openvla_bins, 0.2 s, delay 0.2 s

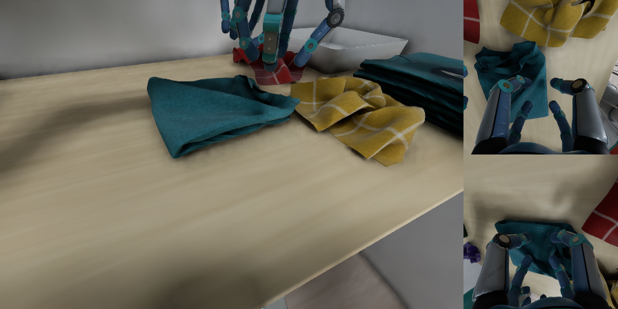R 16 -224 306, -40 73 56, 85 52 -6, 44, tips 0 -29 123, 29 0 123, 0 28 123, -29 0 123. L 56 -127 207, 0 70 71, 92 27 -27, 44, tips 0 29 123, 28 0 123, 0 -29 123, -28 0 123. Base. Head -8 45. Camera 966, 0 -71 -71

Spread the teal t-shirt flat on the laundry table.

107 128 113 135 136 121 88 128 128 128 128 128 128 128 128 128 128 128 128 107 129 114 128 128 128 90 128 128 128 128 128 128 128 128 128 128 128 128 128 128 128 128 128
